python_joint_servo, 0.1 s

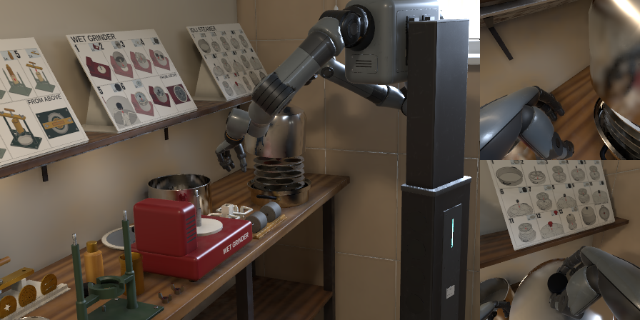R joints 12 16 -48 124 -7 -78 92, 492 50 1168, 18 61 -77, 94 -34 -5, 8, tips 17 28 122, 25 61 123, 6 45 63, -13 42 56. L joints 3 60 -42 108 25 -33 63, 505 246 960, -1 -33 -94, -100 -4 3, 46, tips 17 -15 124, 26 -77 124, 6 -78 125, -13 -40 66. Torso joints 880. Base. Camera -1095 1673 1473, 72 -65 -22, -68 -74 -4
right.servo_j([0.217, 0.284, -0.839, 2.172, -0.129, -1.358, 1.601])
right.gripper.move(0.008)
right.move_thumb(0.017, 0.028, 0.122)
right.move_index(0.025, 0.061, 0.123)
right.move_middle(0.006, 0.045, 0.063)
right.move_ring(-0.013, 0.042, 0.056)
left.servo_j([0.051, 1.039, -0.725, 1.883, 0.442, -0.575, 1.094])
left.gripper.move(0.046)
left.move_thumb(0.017, -0.015, 0.124)
left.move_index(0.026, -0.077, 0.124)
left.move_middle(0.006, -0.078, 0.125)
left.move_ring(-0.013, -0.040, 0.066)
torso.move(0.880)
base.move(0.000, 0.000, 0.000)

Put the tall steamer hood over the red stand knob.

right.servo_j([0.168, 0.299, -0.856, 2.125, -0.164, -1.267, 1.615])
right.gripper.move(0.000)
right.move_thumb(0.020, 0.042, 0.119)
right.move_index(0.024, 0.047, 0.118)
right.move_ring(-0.013, 0.042, 0.057)
left.servo_j([0.049, 1.040, -0.724, 1.884, 0.441, -0.573, 1.095])
left.move_index(0.026, -0.078, 0.124)
